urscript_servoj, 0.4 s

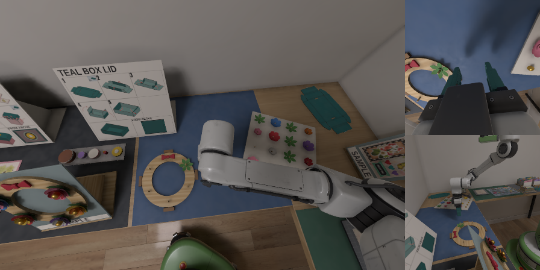R joints 23 60 -110 128 55 -94 83, 618 252 59, 0 1 -100, 45 -89 0, 57. Torso joints 479. Base. Head 29 66. Camera 495 224 575, 36 20 -91, 48 -88 0
servoj([0.4029, 1.0538, -1.9245, 2.2329, 0.9533, -1.6329, 1.4403])
rq_move(99)
set_torso([0.479])
set_base([0.000, 0.000, 0.0000])
set_head([0.4977, 1.1484])

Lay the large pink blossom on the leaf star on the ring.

servoj([0.6576, 1.1129, -1.9643, 2.2512, 0.9748, -1.5842, 1.3378])
rq_move(108)
set_base([0.000, 0.000, -0.0002])
